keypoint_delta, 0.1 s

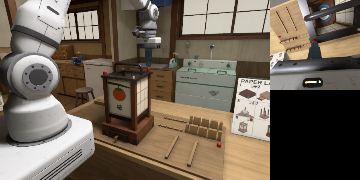R 64 120 804, 0 100 0, -77 0 64, 0. Base. Camera 482, 0 30 95, 100 2 0

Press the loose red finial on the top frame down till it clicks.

R500504500
